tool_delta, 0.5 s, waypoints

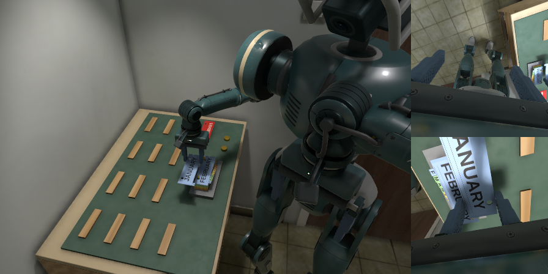R -56 753 790, 1 100 -1, -97 1 23, 49. L 167 424 312, 0 100 0, -71 0 70, 110. Base. Camera 862, -1 64 77, 100 2 0

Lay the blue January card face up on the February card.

R449456514499499500493 L500500500 B500500500
